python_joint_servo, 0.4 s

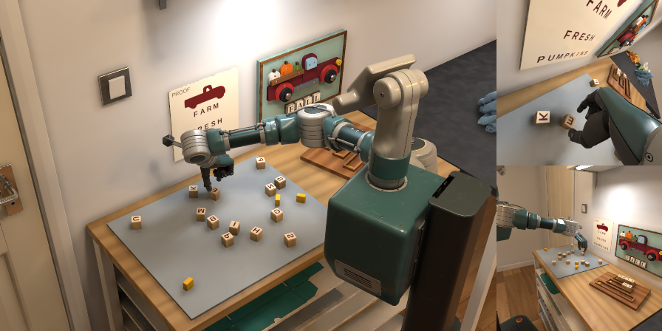R joints 76 23 -87 69 49 -106 127, 635 -165 69, 0 0 -100, 14 -99 0, 22, tips 15 21 124, 15 73 126, 7 43 74, -10 40 66, -21 39 60. Torso joints 686. Base. Camera -325 937 1220, 48 -64 -60, -80 -61 0
arm.servo_j([1.323, 0.399, -1.519, 1.212, 0.860, -1.857, 2.209])
arm.gripper.move(0.022)
arm.move_thumb(0.015, 0.021, 0.124)
arm.move_index(0.015, 0.073, 0.126)
arm.move_middle(0.007, 0.043, 0.074)
arm.move_ring(-0.010, 0.040, 0.066)
arm.move_little(-0.021, 0.039, 0.060)
torso.move(0.686)
base.move(0.000, 0.000, 0.000)

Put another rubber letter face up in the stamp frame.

arm.servo_j([1.293, 0.386, -1.525, 1.170, 0.839, -1.816, 2.204])
arm.gripper.move(0.021)
arm.move_thumb(0.015, 0.022, 0.124)
arm.move_index(0.015, 0.071, 0.126)
arm.move_middle(0.007, 0.043, 0.075)
arm.move_ring(-0.010, 0.041, 0.066)
